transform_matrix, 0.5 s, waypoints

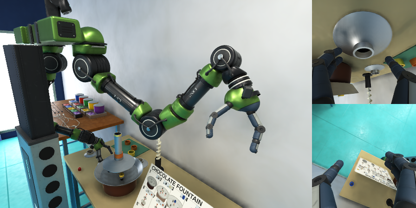R 138 -827 593, -52 -4 -85, -38 91 19, 97, tips 0 -58 146, 12 56 147, -12 56 147. L 302 70 59, 26 -42 -87, 92 38 9, 100, tips 0 59 146, 12 -58 147, -12 -58 147. Base. Camera -315 -952 810, 72 63 -28, 66 -75 2
right matrix: -0.764 -0.382 -0.520 0.138 -0.423 0.905 -0.043 -0.827 0.486 0.187 -0.853 0.593; gripper: 0.097; thumb: 0.000 -0.058 0.146; index: 0.012 0.056 0.147; middle: -0.012 0.056 0.147
left matrix: -0.288 0.922 0.257 0.302 0.824 0.376 -0.425 0.070 -0.488 0.089 -0.868 0.059; gripper: 0.100; thumb: 0.000 0.059 0.146; index: 0.012 -0.058 0.147; middle: -0.012 -0.058 0.147
base: 0.000 0.000 0.000

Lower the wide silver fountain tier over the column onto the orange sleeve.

right matrix: -0.764 -0.382 -0.520 0.138 -0.423 0.905 -0.043 -0.827 0.487 0.187 -0.853 0.593; thumb: 0.000 -0.059 0.146; index: 0.012 0.057 0.147; middle: -0.012 0.057 0.147
left matrix: -0.288 0.923 0.257 0.303 0.824 0.376 -0.425 0.070 -0.489 0.089 -0.868 0.037; middle: -0.012 -0.057 0.147
